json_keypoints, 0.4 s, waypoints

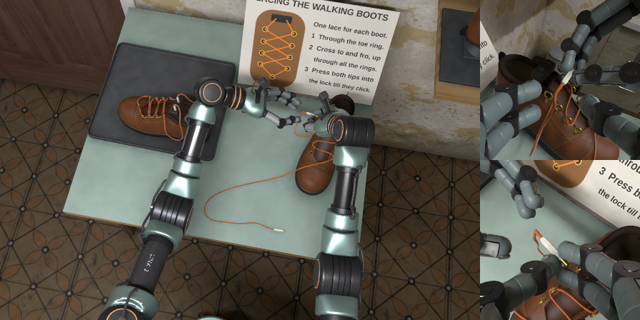R 749 56 966, 41 40 -82, 78 -61 10, 0, tips 0 -7 145, 12 6 147, -12 3 144. L 742 115 964, 34 -88 -34, -87 -43 24, 32, tips 0 25 145, 12 -24 146, -12 -24 146. Base. Camera 136 6 2144, 33 14 -93, 42 -91 1
{"right": {"points": [699.1, 7.8, 1064.3, 741.0, 61.9, 965.1, 756.7, 49.6, 967.1], "thumb": [0.0, -7.4, 144.7], "index": [11.5, 6.5, 146.7], "middle": [-11.5, 3.4, 144.4]}, "left": {"points": [701.8, 220.5, 1005.2, 719.7, 104.2, 970.4, 764.8, 126.3, 958.2], "thumb": [0.0, 25.1, 145.3], "index": [11.5, -23.5, 146.4], "middle": [-11.5, -23.8, 146.4]}, "base": [0.0, 0.0, 0.000]}

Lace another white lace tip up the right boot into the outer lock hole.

{"right": {"points": [699.8, -21.2, 1059.6, 734.7, 45.6, 965.7, 747.5, 30.5, 961.9], "thumb": [0.0, -2.1, 142.4], "index": [11.5, -1.0, 143.7], "middle": [-11.5, 2.1, 143.8]}, "left": {"points": [697.9, 201.8, 1043.9, 715.2, 100.8, 975.4, 766.5, 124.1, 977.1], "thumb": [0.0, 27.0, 145.3], "index": [11.5, -25.3, 146.4], "middle": [-11.5, -25.8, 146.4]}, "base": [0.0, 0.2, 0.000]}
